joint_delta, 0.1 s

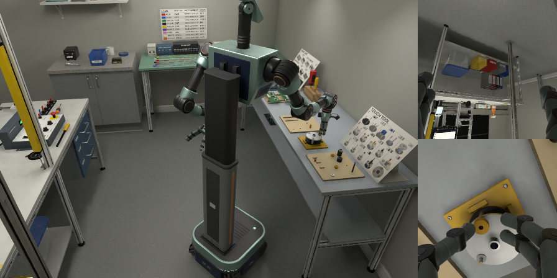R joints 31 5 59 4 -90 154, 579 -278 947, 0 0 -100, -91 -40 0, 30, tips 0 -23 145, 12 24 146, -12 23 146. L joints -41 7 102 1 -111 84, -28 299 882, -76 10 -65, -14 -99 0, 126, tips 0 75 145, 12 -74 147, -12 -74 147. Torso joints 920. Base. Camera -1138 -912 1964, 60 59 -54, 69 -72 -1

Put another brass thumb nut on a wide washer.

R476519534513488269501t500499500i500501500m500500500 B500500500
